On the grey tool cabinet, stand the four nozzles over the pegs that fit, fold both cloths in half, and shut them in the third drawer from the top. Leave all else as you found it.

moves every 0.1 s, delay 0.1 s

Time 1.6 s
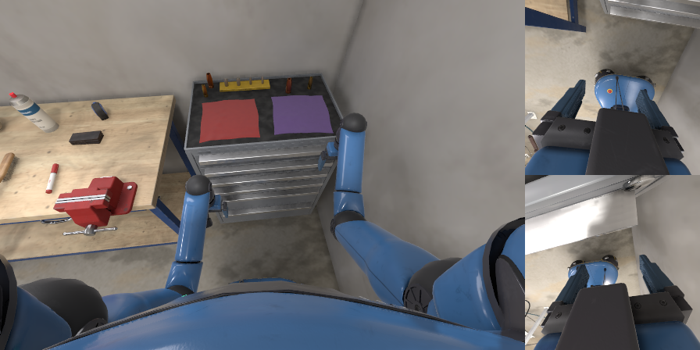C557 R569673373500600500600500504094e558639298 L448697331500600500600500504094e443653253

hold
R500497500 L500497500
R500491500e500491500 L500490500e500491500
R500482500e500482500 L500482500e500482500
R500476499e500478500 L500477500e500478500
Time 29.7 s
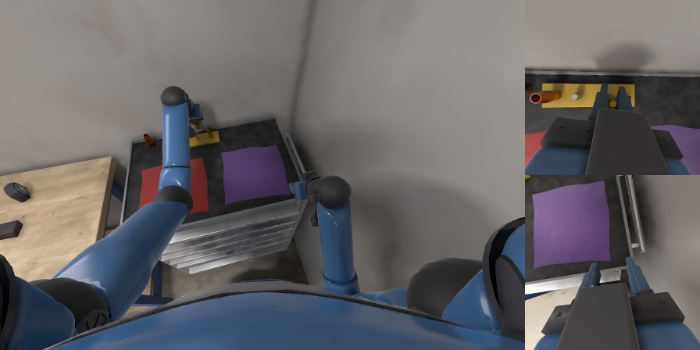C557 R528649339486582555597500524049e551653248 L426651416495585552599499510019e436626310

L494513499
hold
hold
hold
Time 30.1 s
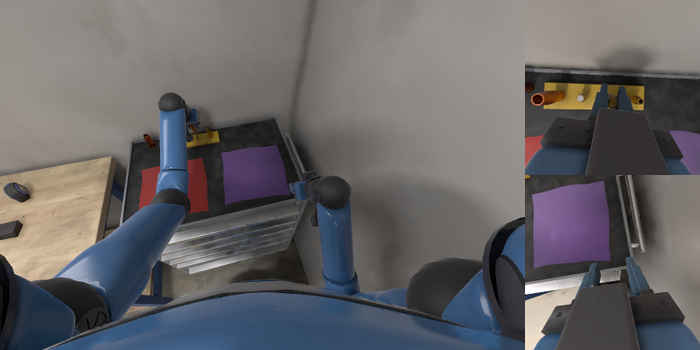C557 R528650339486582555597500524049e551653248 L424654416495585552599499511019e435627309

hold
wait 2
L500505498
L500511497
L499516498
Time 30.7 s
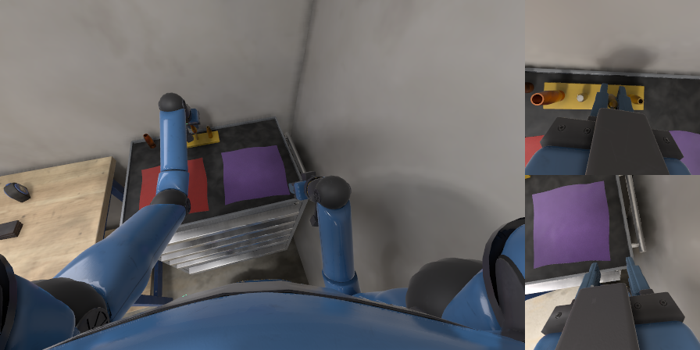C557 R528650339486582555597500524049e551653248 L424656415495585552599499511019e435628308

L499518499
L500520499
L501518499
L500511499
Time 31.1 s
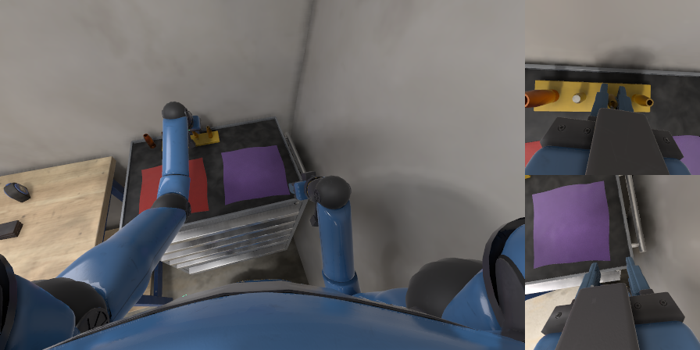C557 R528650339486582555597500524049e551653248 L424664415495585552599499511019e436629306

L500503499
hold
hold
L500500499500500500518
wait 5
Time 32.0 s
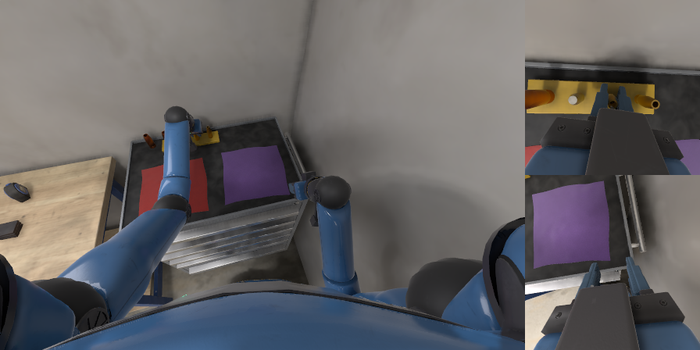C557 R528650339486582555597500524049e551653248 L424666415495585553599499511019e436629306

hold
hold
hold
hold
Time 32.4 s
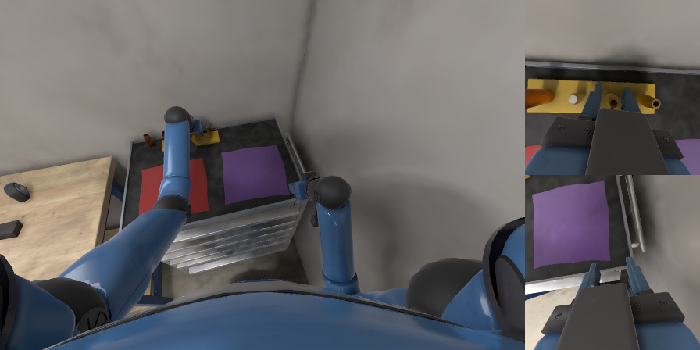C557 R528649339486582555597500524049e551653248 L424666415495585552599499511037e436630306

L501493496
L501480489
L501469482
L499461477499499500500
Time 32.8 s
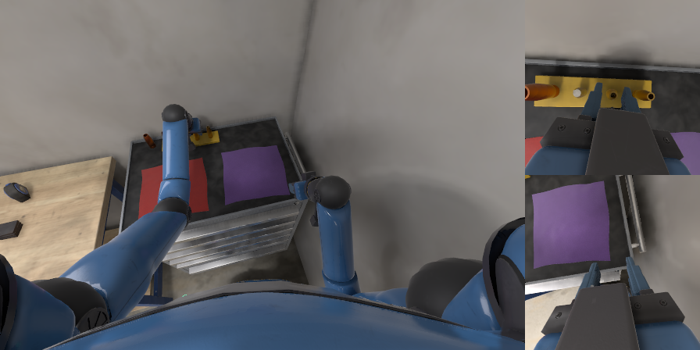C557 R528650339486582555597500524049e551653248 L424658410495585553599499511037e436632303

L489460478498497500500
L472467484496495499500
L459475491495493499500
L452483496494492499500
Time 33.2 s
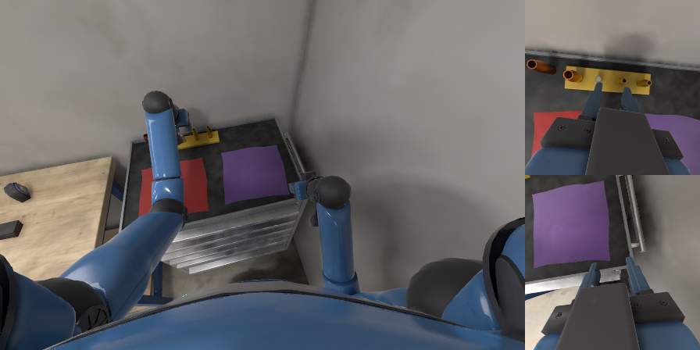C557 R528649339486582555597500524049e550653248 L413643404492587548598499518037e431629306

L449492496493491498506
L448500496494491498500
L450509496494492499513
L453517495494492500500
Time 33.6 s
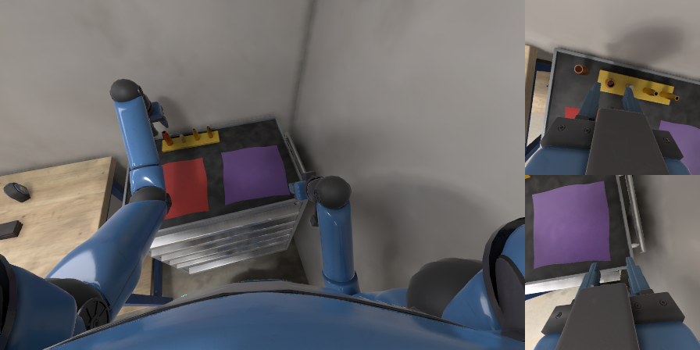C557 R528649339486582555597500524049e551653248 L391644402489592538595499531050e421622310

L459519496495492500504
L468516497497494499500
L480510498498496499500
L491504499
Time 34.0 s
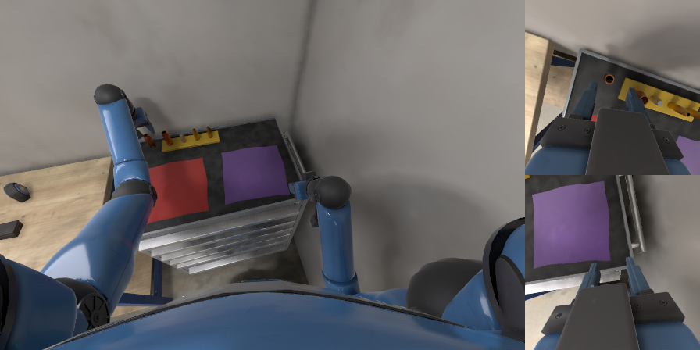C557 R528649339486582555597500524049e551653248 L377651400487594531592500539054e415618311

L499500500500500501500
hold
hold
hold
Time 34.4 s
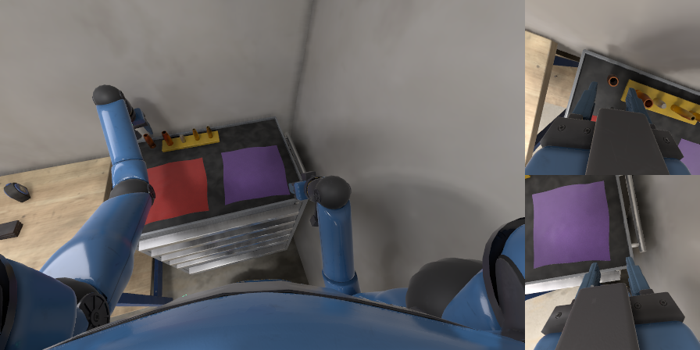C557 R528650339486582555597500524049e551653248 L376651401486594531592500540054e414618312

hold
L499513504
L498526508
L498530510
L497528510501500500500
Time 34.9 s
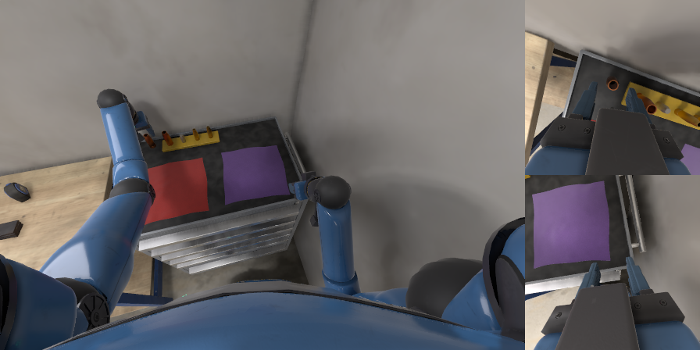C557 R528649339486582555597500524049e551653248 L375659403486594531592500540054e414616313

L497524509
L497519507
L498511503
hold
